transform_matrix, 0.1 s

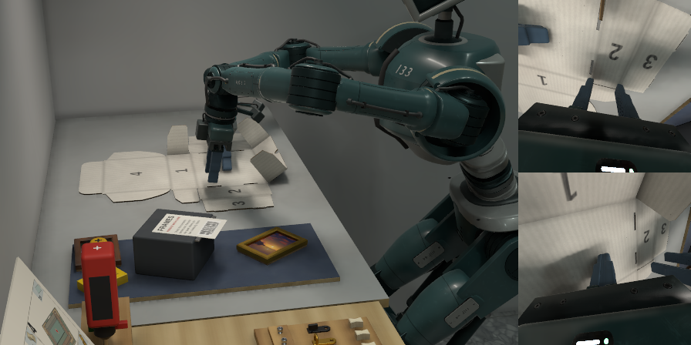R 492 -68 816, -5 51 -86, -12 85 51, 0. L 524 55 850, 17 -2 -99, -13 99 -4, 40. Base. Camera 485 1681 1505, -4 -93 -38, -100 4 -1
right matrix: -0.991 -0.124 -0.053 0.492 -0.133 0.849 0.510 -0.068 -0.018 0.513 -0.858 0.816; gripper: 0.000
left matrix: -0.977 -0.131 0.169 0.524 -0.136 0.991 -0.021 0.055 -0.164 -0.043 -0.985 0.850; gripper: 0.040
base: 0.000 0.000 0.000

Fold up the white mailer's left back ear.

right matrix: -0.990 -0.122 -0.065 0.490 -0.138 0.855 0.500 -0.069 -0.006 0.504 -0.864 0.807
left matrix: -0.938 -0.129 0.321 0.552 -0.149 0.988 -0.038 0.075 -0.312 -0.083 -0.946 0.855
